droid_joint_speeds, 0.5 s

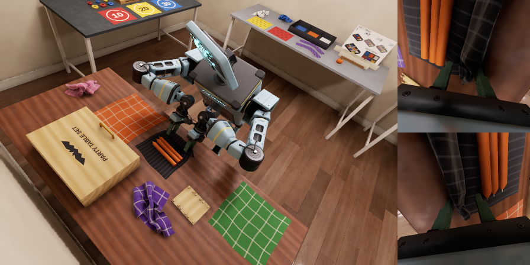R joints 129 26 -97 134 63 -93 21, 430 -73 28, 46 -1 -89, 88 -5 46, 44. L joints 126 27 -94 132 61 -94 12, 443 73 29, 47 0 -88, -88 5 -47, 44. Torso joints 274. Base. Camera 1048 412 1005, -58 -29 -76, -63 75 19

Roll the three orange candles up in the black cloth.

[0.06, 0.02, 0.13, -0.02, 0.24, -0.02, -0.07, 0.60, 0.06, 0.01, 0.12, -0.01, 0.23, -0.03, -0.05, 0.60, 0.000, 0.000, 0.000, 0.000]
